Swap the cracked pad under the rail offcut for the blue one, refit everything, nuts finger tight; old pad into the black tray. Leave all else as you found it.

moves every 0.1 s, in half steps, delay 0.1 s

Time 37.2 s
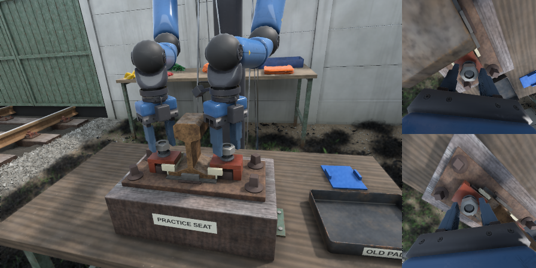C523 R470567388500600500593500537047e469507469 L512567378500600500593500537047e550508448

R500500500500616500500 L500500502500616500500
R500498500500616500500 L500500500500616500500
R500500502500614498500 L500500500500614500500
R500500502500614498500 L500500500500614500500
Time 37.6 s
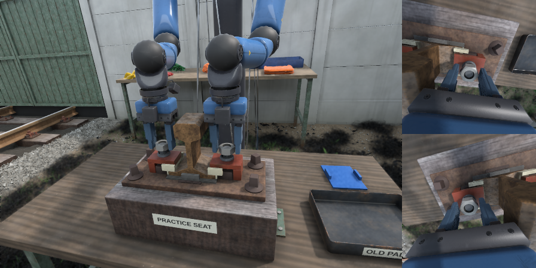C523 R470567388500600499583500444047e469507469 L512567378500600500582500443047e551508448

R500500500500616498500 L500500500500616500500
R500500500502616500500 L500498500500616500500
R500500500502616500500 L500498500500616500500
R500500500500614500500 L500500500500614500500
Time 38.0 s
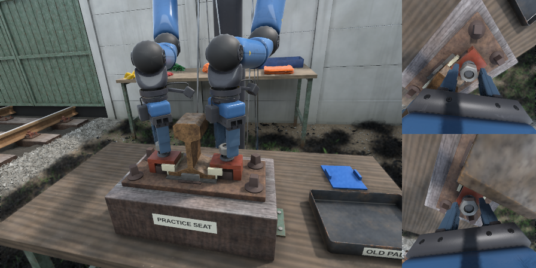C523 R470567388500600500520500402047e469506468 L512567378500600500520500402047e551508448

R500500500500614498500 L500500500500614498500
R500500502500616498500 L500500502500616500500
R500500502500616500500 L500500502500616500500
R500500500500614500500 L500500500500614500500
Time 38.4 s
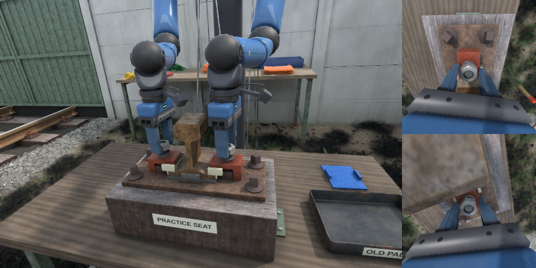C523 R470567388500600500438500422047e469507469 L512567378500600500438500422047e551508448

R500498500500604500460 L500500500500604500460
R500498500500566500460 L500500500500566500460
R500500500500526500460 L500500500500526500460
L500498500
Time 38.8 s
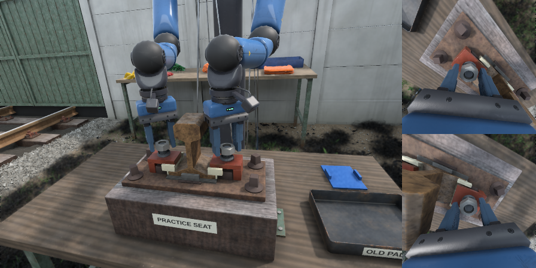C523 R470567388500600499404500472044e469506469 L512567378500600500404500472047e550508448

R500498500500500500463
hold
hold
L500500502500500500460
